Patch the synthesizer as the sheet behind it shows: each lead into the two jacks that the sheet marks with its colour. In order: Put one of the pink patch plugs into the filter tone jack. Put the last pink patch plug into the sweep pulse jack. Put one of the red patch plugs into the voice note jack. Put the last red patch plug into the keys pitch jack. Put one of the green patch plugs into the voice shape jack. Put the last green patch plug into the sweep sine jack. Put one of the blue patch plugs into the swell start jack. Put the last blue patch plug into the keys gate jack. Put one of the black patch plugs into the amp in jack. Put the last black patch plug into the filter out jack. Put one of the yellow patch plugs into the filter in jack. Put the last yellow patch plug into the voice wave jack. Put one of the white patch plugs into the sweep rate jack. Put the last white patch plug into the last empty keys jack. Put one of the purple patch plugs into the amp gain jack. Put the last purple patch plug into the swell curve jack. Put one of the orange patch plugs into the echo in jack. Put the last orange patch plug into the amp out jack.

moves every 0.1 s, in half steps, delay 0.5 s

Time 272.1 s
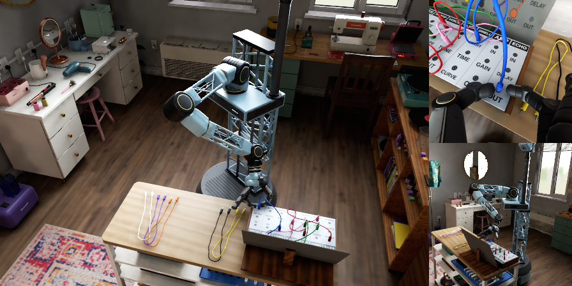C539 R548837531507573432401498487020t500477658i530624657m500521660r470622659e453714578

R497496492537502508500e511498494
R498498494537500508500e504516492
R499500496537500508500
R499500498534500507500
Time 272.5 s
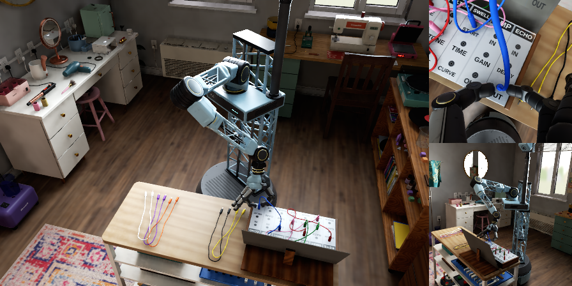C539 R548837531502590456401496487020t500477658i530624657m500521660r470622659e464695575

R500500500525500504500
R498500501513500502500
hold
hold
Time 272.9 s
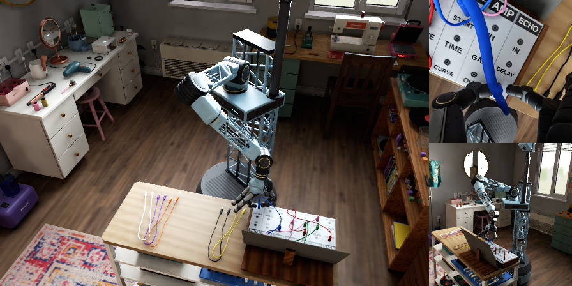C539 R548836531497598481401494486020t500477658i530624657m500521660r470622659e468692573

hold
hold
hold
R497500499
